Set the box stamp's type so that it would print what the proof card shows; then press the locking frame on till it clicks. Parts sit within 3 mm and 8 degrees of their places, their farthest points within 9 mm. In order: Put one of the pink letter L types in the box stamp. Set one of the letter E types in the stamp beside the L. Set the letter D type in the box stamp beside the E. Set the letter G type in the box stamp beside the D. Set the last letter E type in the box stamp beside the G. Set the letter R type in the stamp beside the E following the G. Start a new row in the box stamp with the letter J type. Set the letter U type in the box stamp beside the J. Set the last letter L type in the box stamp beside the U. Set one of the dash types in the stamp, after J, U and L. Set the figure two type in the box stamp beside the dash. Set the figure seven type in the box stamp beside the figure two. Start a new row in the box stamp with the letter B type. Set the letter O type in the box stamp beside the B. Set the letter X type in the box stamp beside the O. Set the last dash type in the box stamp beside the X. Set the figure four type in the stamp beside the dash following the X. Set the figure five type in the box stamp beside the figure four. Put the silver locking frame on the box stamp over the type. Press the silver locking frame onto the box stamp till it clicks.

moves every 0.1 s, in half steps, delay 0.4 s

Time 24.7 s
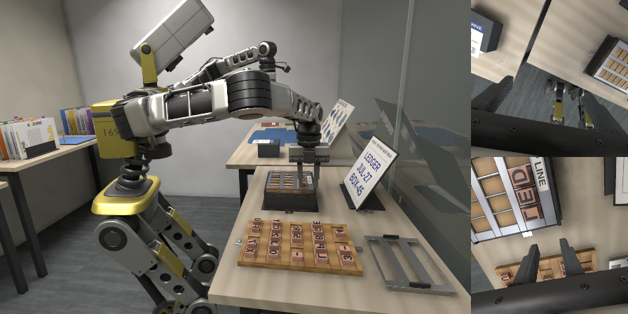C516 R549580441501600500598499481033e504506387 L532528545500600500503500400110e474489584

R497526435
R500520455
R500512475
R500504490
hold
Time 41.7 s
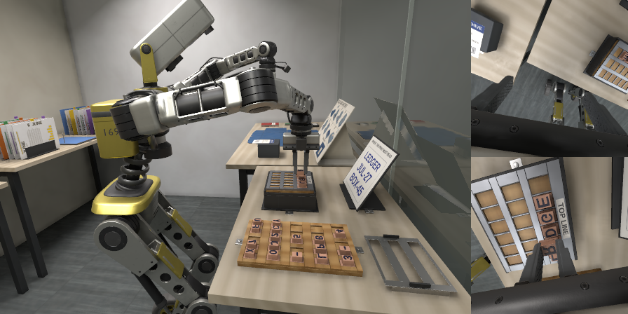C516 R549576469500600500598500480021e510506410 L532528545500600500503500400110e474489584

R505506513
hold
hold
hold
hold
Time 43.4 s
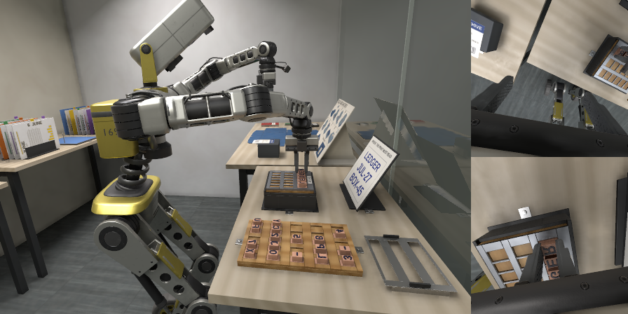C516 R554583487500600500598500481021e510514432 L532528545500600500503500400110e474489584

R500498500
R500488500
R499476496
R491468478
R481468455e505460441
R471480429
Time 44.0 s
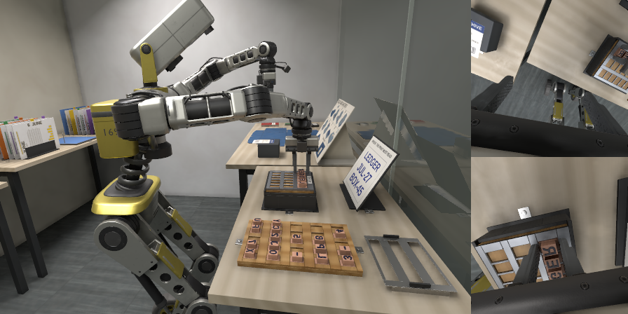C516 R554584487500600500598500481033e510514432 L532528545500600500503500400110e474489584

R465494410
R461500402
R459502403
R459506403
R461510402
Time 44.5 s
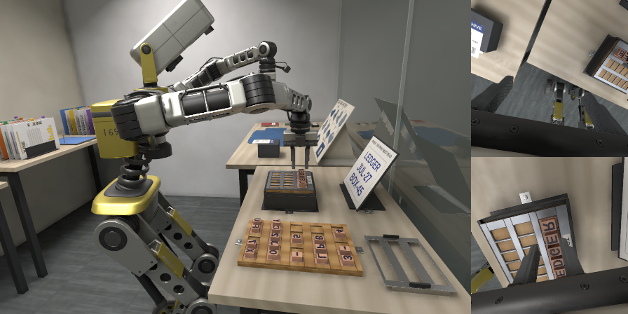C516 R550577478501600500598499481033e511507420 L532528545500600500503500400110e474489584

R461514402
R461516404e460498417
R461520404e455500420
R461524404e449506421
R462528406
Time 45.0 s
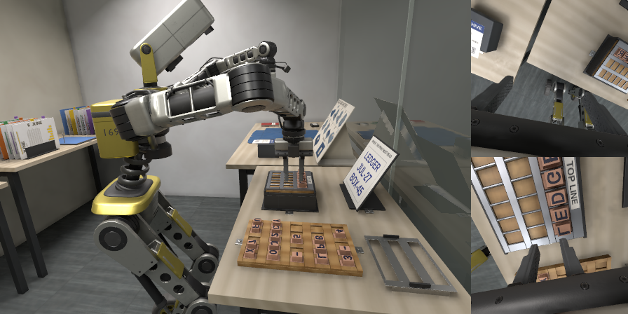C516 R539578452501600500598499480033e505503391 L532528545500600500503500400110e474489584

R462528406
R462526406
R462528408
R466526414
R468524423e431532452
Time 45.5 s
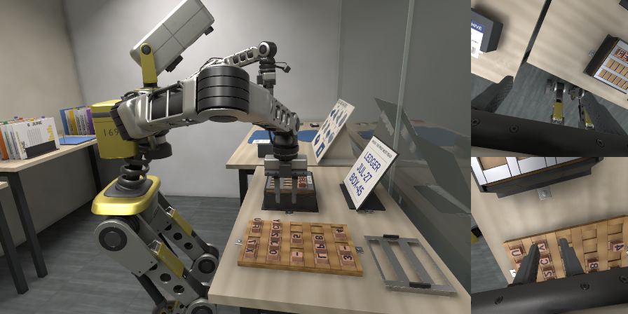C516 R529584426501600500598499481033e492504369 L532528545500600500503500400110e474490584

R476518442
R485514462
R494508483
hold
hold
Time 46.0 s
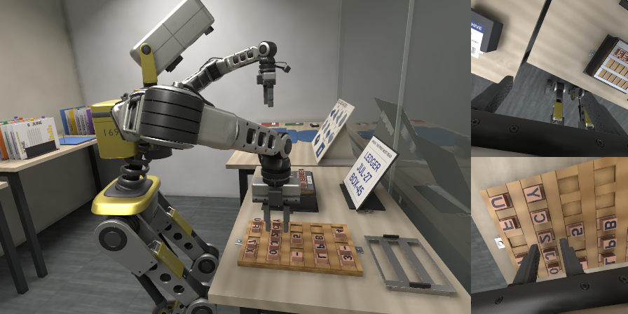C516 R519591403501600500598499480033e472511352 L532528545500600500503500400110e474489584

hold
R500514502
R500528500
R500524500
R500510500500502500500
R500502500
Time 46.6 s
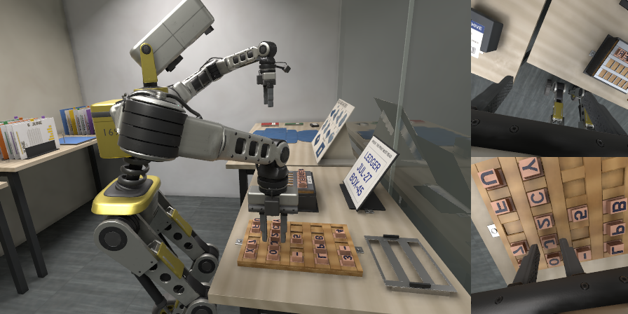C516 R517593397500600500598500481033e468513350 L532528545500600500503500400110e474489584

hold
R500500500500500500467
hold
hold
hold
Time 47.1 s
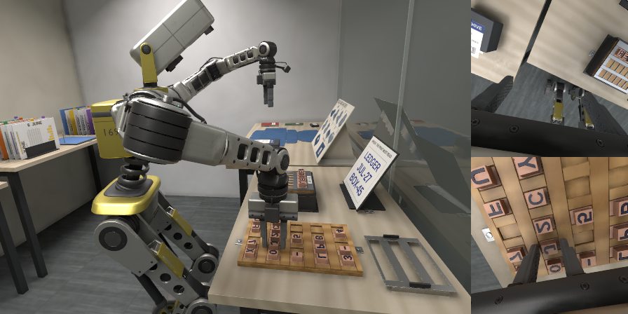C516 R517597398500600500598500480033e469514350 L532528545500600500503500400110e474489584

R500498500
R500488500
R500472500
R501450504
R503432514
R513428538
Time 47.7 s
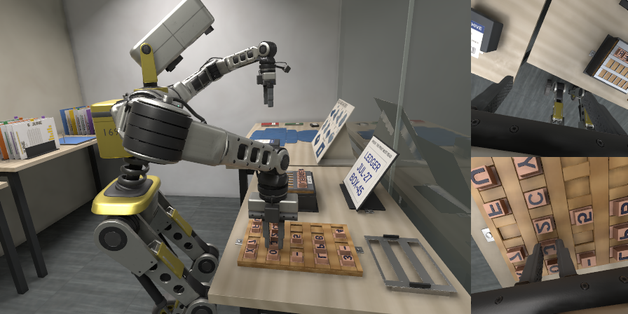C516 R517597398500600500598500480021e469514350 L532528545500600500503500400110e474489584

R521436563e550466531
R527456582e568460546
R529474592
R530488596
R531494598
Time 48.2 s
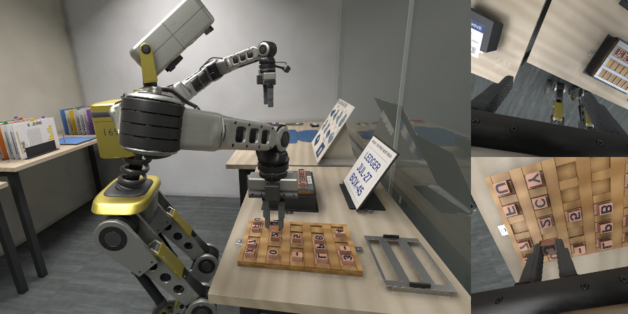C516 R518583401500600500598500480021e469511351 L532528545500600500503500400110e474489584

R531498600
R531500598
R533502597e556494583
R532502595e548494583
R528502588
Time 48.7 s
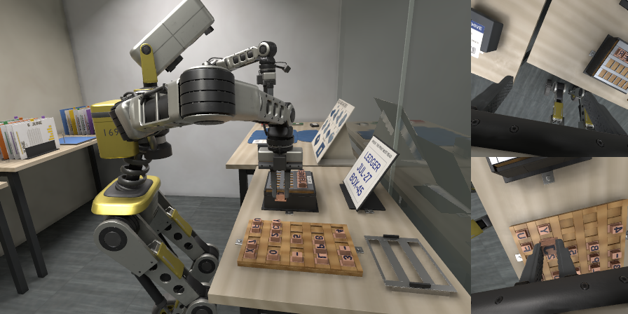C516 R526576426500600499598500480021e489503366 L532528545500600500503500400110e474490584

R524502579
R517506556
R512510532
R505508513
hold
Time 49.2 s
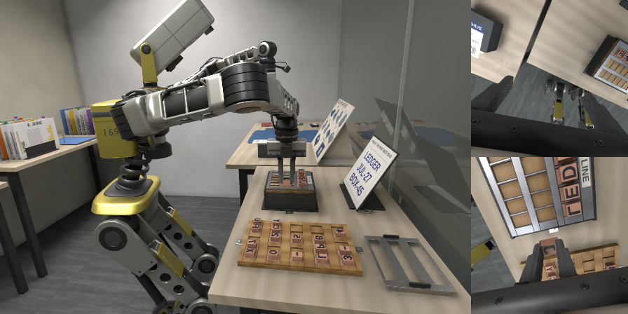C516 R534576451500600499598500480021e504502389 L532528545500600500503500400110e474489584

hold
hold
hold
hold
R500512500
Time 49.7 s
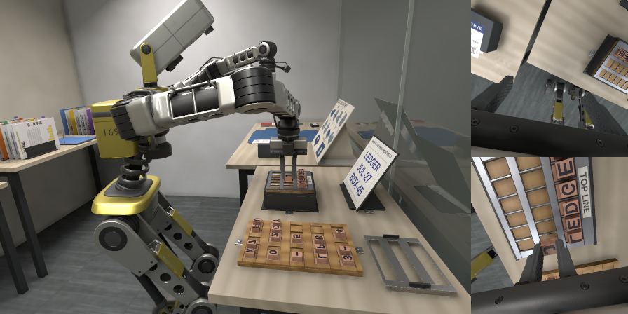C516 R537578460500600500598500480021e507504397 L532528545500600500503500400110e474489584

R500524498
R500524498
R500518500
R500512500
R500508500
hold
R500504500500500500512
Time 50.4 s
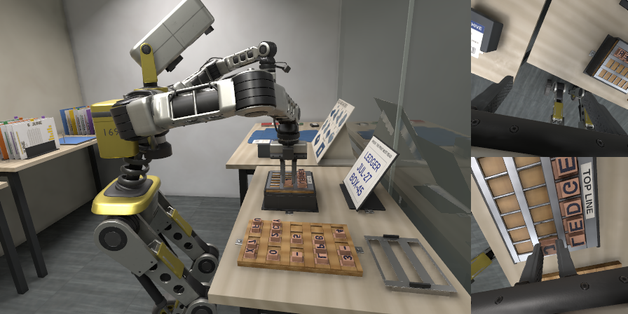C516 R537581460500600500598500480021e508506397 L532528545500600500503500400110e474489584

hold
hold
hold
R500498500
R500490500
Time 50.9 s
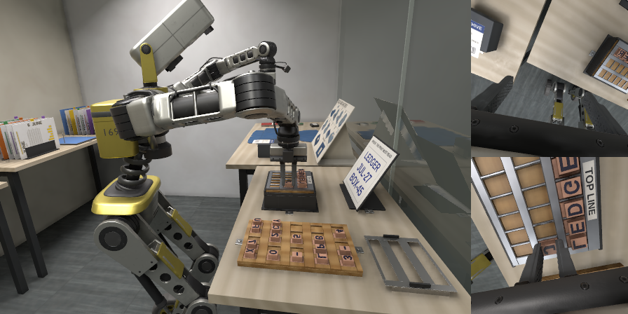C516 R537583460500600500598500480029e508507397 L532528545500600500503500400110e474489584

R498478499
R489470488
R477468472
R460484452
R446506436
R443526431e468502431
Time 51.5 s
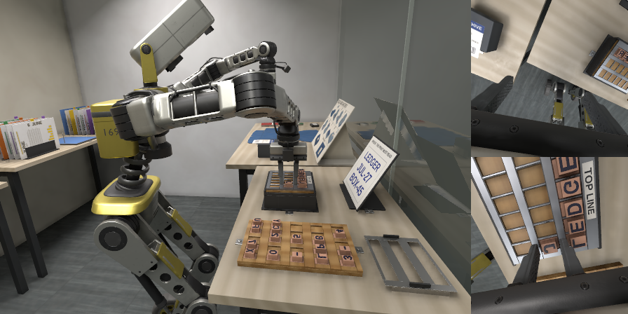C516 R537581459500600500598500480033e508506397 L532528545500600500503500400110e474489584

R443536431e464504432
R443542433
R444544435
R449542440
R455536449
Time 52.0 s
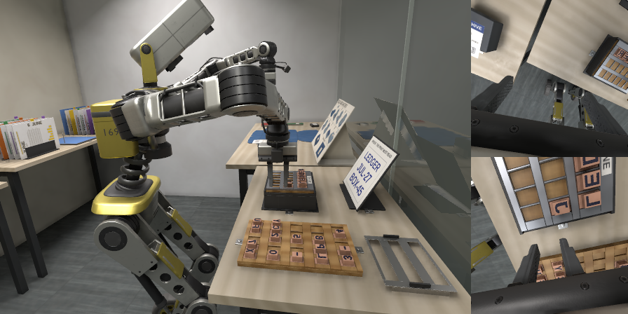C516 R526580446501600500598499480033e501503382 L532528545500600500503500400110e474489584

R469524464
R481514478
R491506490
R497502497
hold
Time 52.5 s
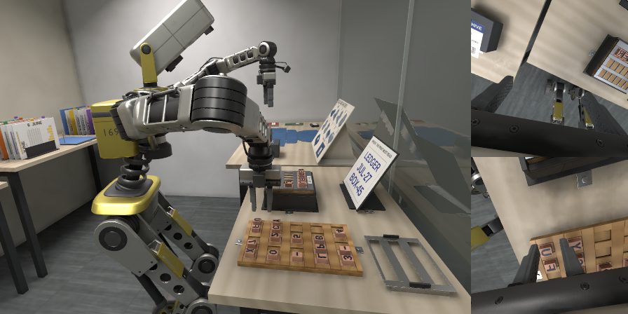C516 R512591430500600500598500480033e490508366 L532528545500600500503500400110e474489584

hold
R500516500
R500528500
R500524498
R501510498
R502502500
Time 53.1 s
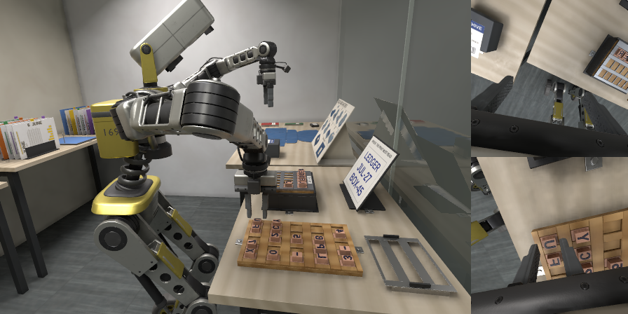C516 R509593427500600500598500480033e488509364 L532528545500600500503500400110e474489584

hold
R500500502500500500467
hold
hold
hold
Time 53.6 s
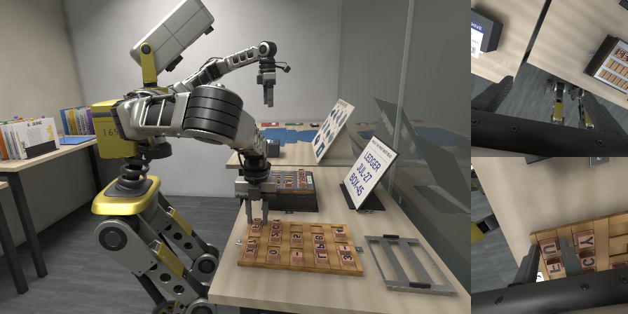C516 R509597426500600500598500480033e489511364 L532528545500600500503500400110e474489584

R500498500
R500486500
R500468500
R503442505e491468496
R511424514e497460505
R527424539e519460528
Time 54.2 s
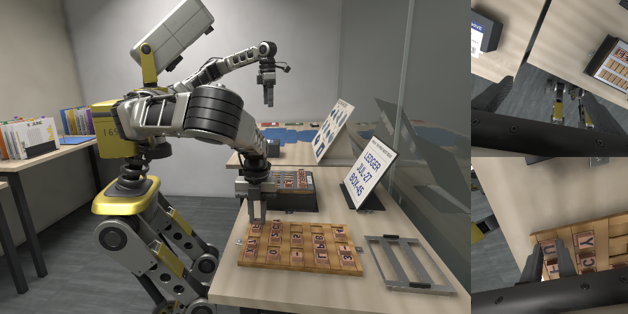C516 R509597427500600500598500480021e489511365 L532528545500600500503500400110e474489584

R545440563e541464552
R559462579
R565480586
R565492588
R565498588
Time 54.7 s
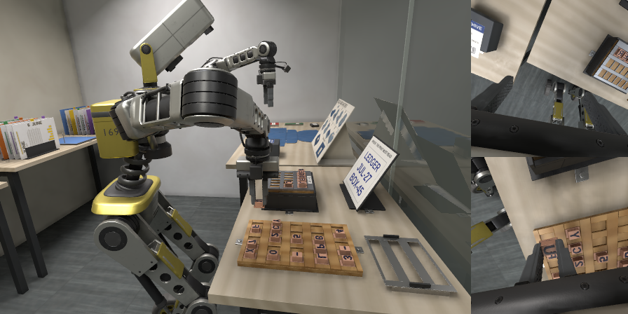C516 R512582431500600500598500480021e489504366 L532528545500600500503500400110e474489584

R562502582
R556506573
R541510554
R524512531
R511508512
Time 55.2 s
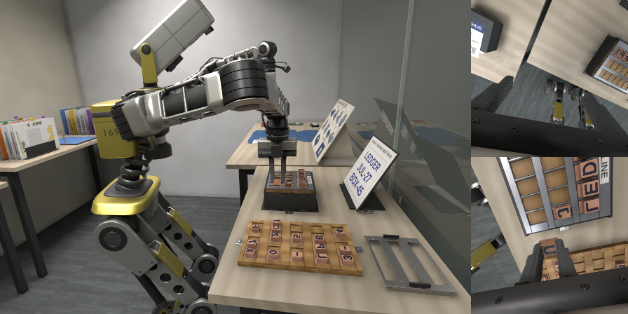C516 R529576453499600499598500480021e504501389 L532528545500600500503500400110e474489584

hold
hold
hold
hold
hold
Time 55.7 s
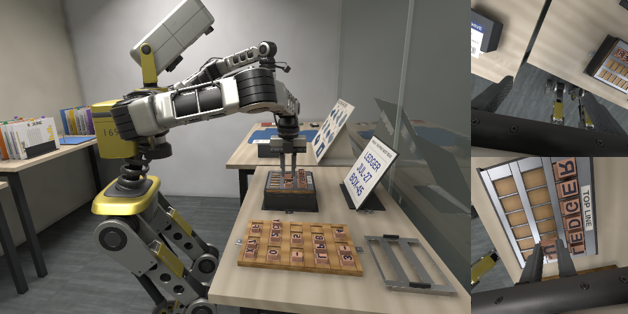C516 R538578466500600500598500480021e509505402 L532528545500600500503500400110e474490584

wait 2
R500514498
R500524498
R500524500
R500518500
R500512500
R500508500
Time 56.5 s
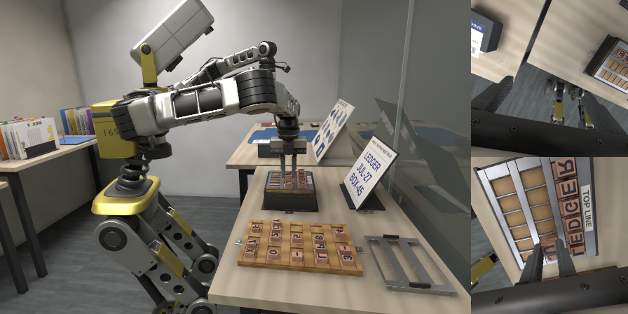C516 R538580465500600500598500480021e509505402 L532528545500600500503500400110e474490584

R500506500
R500504500500498500512
hold
hold
hold
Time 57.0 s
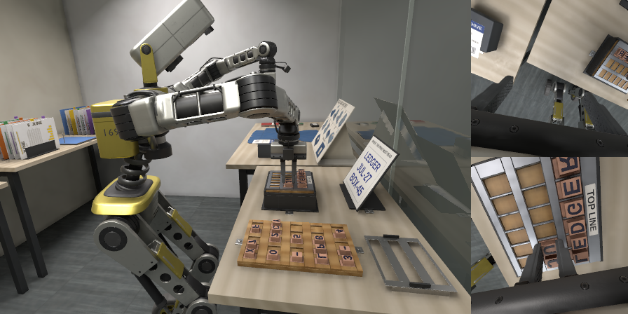C516 R538583466500600500598500480021e509508403 L532528545500600500503500400110e474490584

R500498500
R500488500
R501478496
R501470477e491474478
R502468454
R502482430
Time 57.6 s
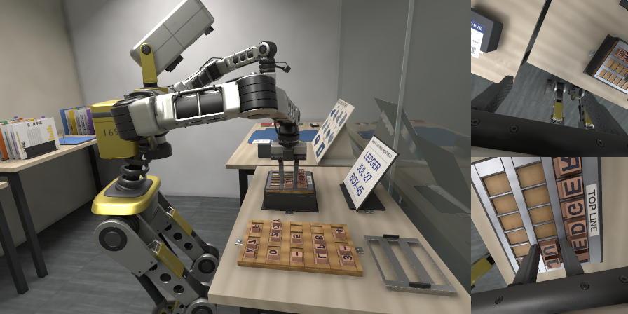C516 R538583465500600500598500481033e509508403 L532528545500600500503500400110e474490584

R504498409
R505510398
R505516398
R504520401
R504522401
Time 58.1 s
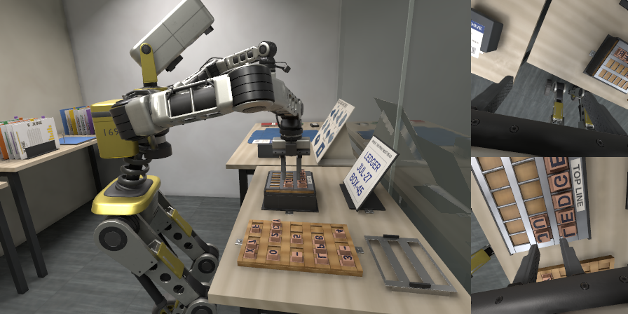C516 R539577454500600500598500481033e506503394 L532528545500600500503500400110e474489584

R504524401
R504524401e462510449
R506524400
R506522402
R504524401
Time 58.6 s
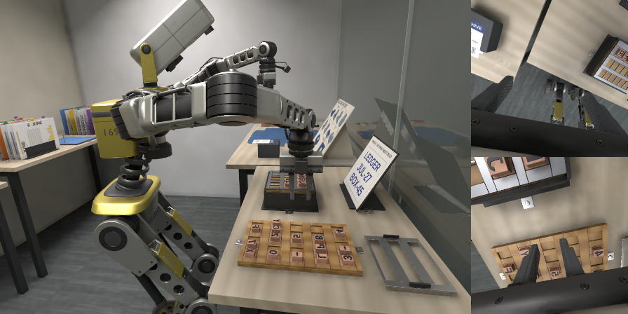C516 R540582426500600500598500481033e497506374 L532528545500600500503500400110e474489584

R504522401
R504522409
R504520421
R503516444
R502510465
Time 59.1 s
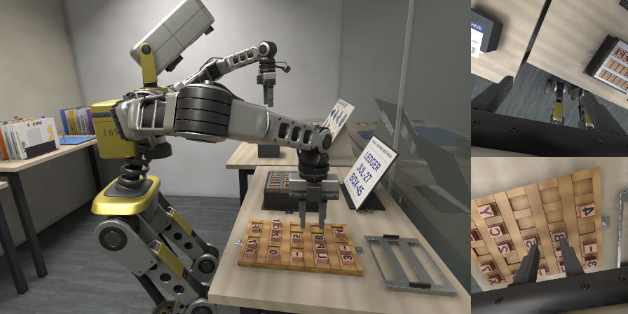C516 R541588399500600500598500481033e485510361 L532528545500600500503500400110e474489584

R502504483
hold
hold
hold
hold
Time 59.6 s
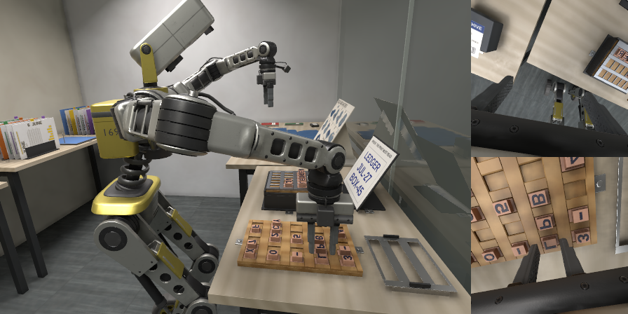C516 R541593383500600500598500481033e479514356 L532528545500600500503500400110e474489584

hold
hold
R499500502
hold
R500500500500502500500
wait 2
R500516500e507500504
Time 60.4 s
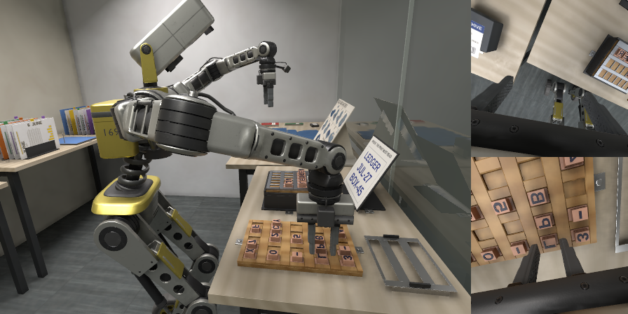C516 R541593383500600500598500481033e479514356 L532528545500600500503500400110e474489584

R500530500e510504506
R500526500
R500512500
hold
hold
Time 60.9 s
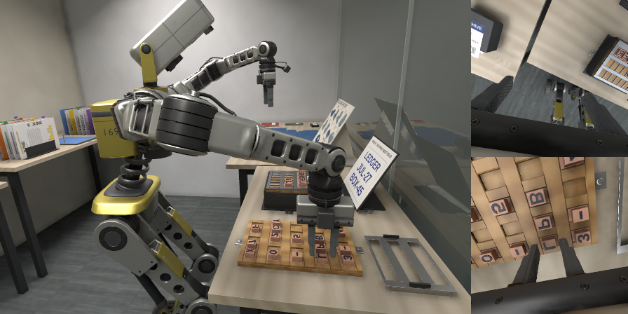C516 R541595383500600500598500480033e479514356 L532528545500600500503500400110e474489584

R500500500500500500467
hold
hold
hold
R500498500
R500486500
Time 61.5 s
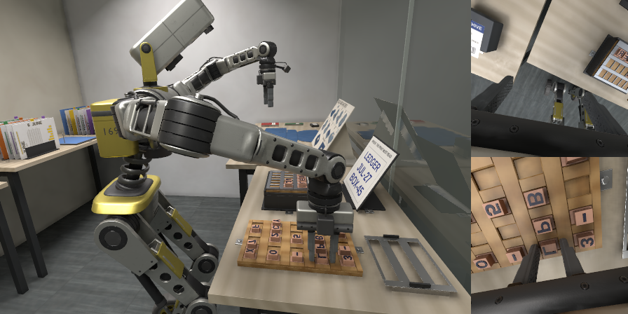C516 R541597383500600500598500480021e480514357 L532528545500600500503500400110e474489585

R500470502
R499448506
R499430513
R499428539
R497438568
R498456589e531474528
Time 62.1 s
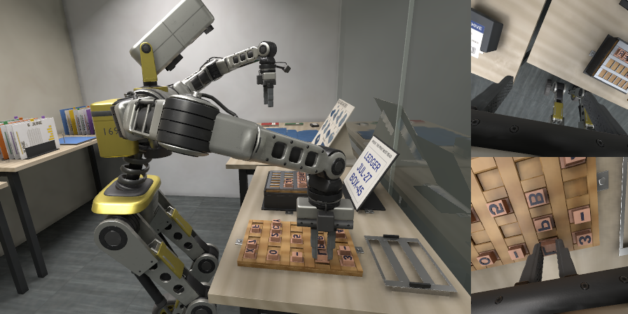C516 R542594384500600500598500480021e480513356 L532528545500600500503500400110e474489585

R498474597e539476536
R497488601e545482543
R497494603
R497498603
R497502603
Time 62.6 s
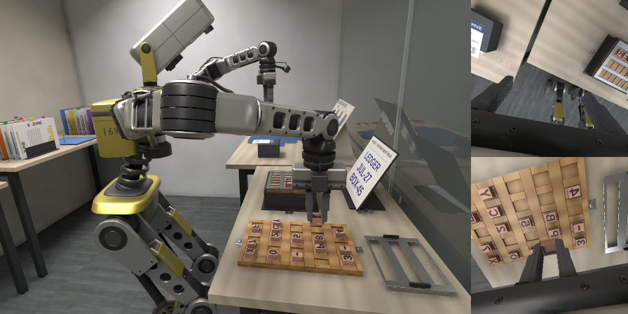C516 R541578397500600500598500480021e482507359 L532528545500600500503500400110e474489584

R497502603
R499500601e544494568
R497500601e541494573
R497500603e538496577
R497500603e532496577
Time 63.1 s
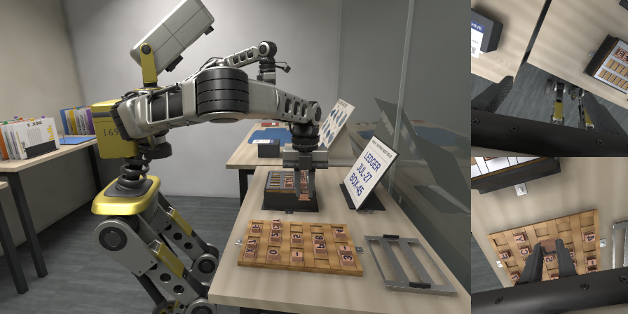C516 R540576425500600499598500480021e494504372 L532528545500600500503500400110e474489584

R499500601
R497502593
R497502583
R497506558
R499510533
